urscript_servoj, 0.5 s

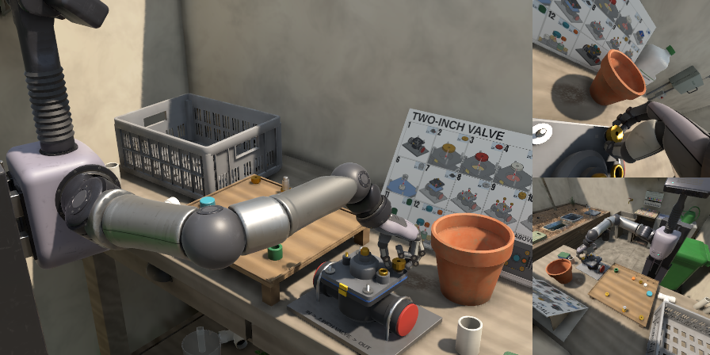R joints 133 75 44 95 72 60 -127, 532 -407 124, 0 1 -100, 88 -47 0, 22, tips 13 22 105, 20 57 106, 5 56 106, -8 34 55. Torso joints 776. Base. Camera -179 -1133 768, 47 78 -42, 85 -53 -4
servoj([2.3265, 1.3022, 0.7738, 1.6614, 1.2492, 1.0556, -2.2182])
rq_move(185)
set_thumb([0.013, 0.022, 0.105])
set_index([0.020, 0.057, 0.106])
set_middle([0.005, 0.056, 0.106])
set_ring([-0.008, 0.034, 0.055])
set_torso([0.776])
set_base([0.000, 0.000, 0.0000])

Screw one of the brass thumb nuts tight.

servoj([2.2152, 0.9970, 0.7600, 1.5088, 1.2843, 1.4591, -1.3625])
rq_move(243)
set_thumb([0.015, 0.041, 0.098])
set_index([0.019, 0.046, 0.103])
set_middle([0.005, 0.046, 0.101])
set_ring([-0.008, 0.034, 0.052])
set_base([0.000, 0.000, -0.0004])
